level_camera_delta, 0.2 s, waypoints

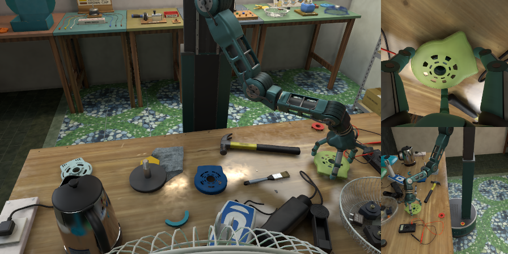R 531 736 782, 1 100 0, -98 1 -18, 129, tips 0 -73 153, 63 36 154, -63 36 154. Base. Camera 766, 0 59 81, 100 0 0

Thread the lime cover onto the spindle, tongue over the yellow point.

R499479492499496499485t500510501i488493502m513493502 B500500500
